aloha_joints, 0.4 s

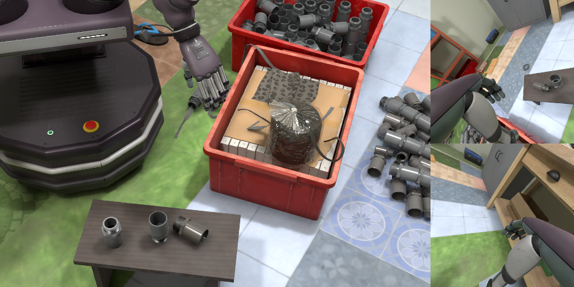R joints 6 38 -12 90 -3 12 -17, 686 -397 560, 0 0 -100, 100 0 0, 114, tips 15 -24 137, 21 109 141, 4 109 141, -13 110 136, -28 111 118. L joints 64 20 52 128 77 -35 -99, 455 345 550, -7 9 -99, -95 -32 4, 71, tips 15 1 140, 21 -85 141, 4 -86 140, -12 -87 136, -27 -89 121. Torso joints 199. Camera 1445 136 1496, -65 17 -74, 23 97 2
[1.125, 0.342, 0.916, 2.237, 1.341, -0.613, -1.730, 0.62, 0.015, 0.001, 0.140, 0.021, -0.085, 0.141, 0.004, -0.086, 0.140, -0.012, -0.087, 0.136, -0.027, -0.089, 0.121, 0.111, 0.661, -0.201, 1.563, -0.047, 0.216, -0.301, 1.00, 0.015, -0.024, 0.137, 0.021, 0.109, 0.141, 0.004, 0.109, 0.141, -0.013, 0.110, 0.136, -0.028, 0.111, 0.118, 0.199]

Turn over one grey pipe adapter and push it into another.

[1.182, 0.625, 0.984, 2.318, 0.834, -0.713, -1.122, 0.63, 0.015, 0.002, 0.140, 0.021, -0.085, 0.141, 0.004, -0.086, 0.141, -0.013, -0.086, 0.136, -0.027, -0.089, 0.121, 0.111, 0.660, -0.201, 1.563, -0.047, 0.217, -0.301, 1.00, 0.015, -0.024, 0.137, 0.021, 0.109, 0.141, 0.004, 0.109, 0.141, -0.013, 0.110, 0.136, -0.028, 0.111, 0.118, 0.199]
